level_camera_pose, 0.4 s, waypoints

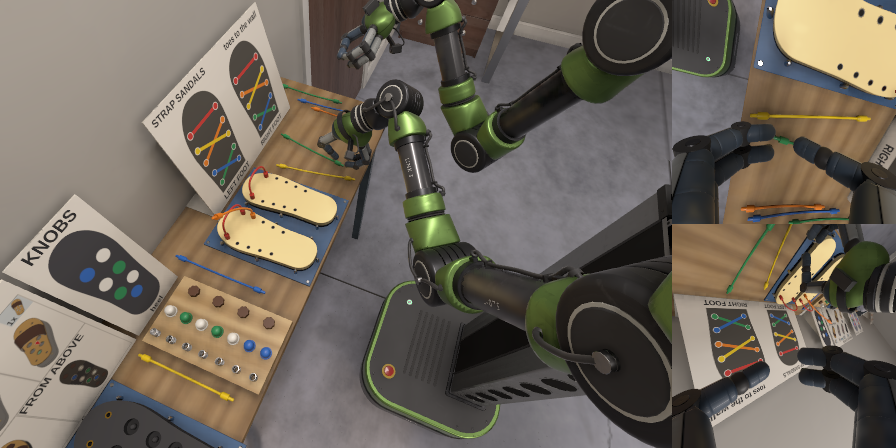R 29 514 715, -71 50 -50, 35 -36 -86, 26, tips 0 -22 129, 12 21 130, -12 21 131. L 35 693 572, -17 98 3, -96 -17 20, 17, tips 0 18 129, 12 -17 131, -12 -16 131. Base. Camera 1586, 3 87 49, 100 -3 0
R507629429429550450535464414026t500500500i500500500m500500500 L509673393483598503404483520017t500500500i500500500m500500500 B500500500

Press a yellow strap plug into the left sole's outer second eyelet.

Rt500501500 L509688393483598503404483520017
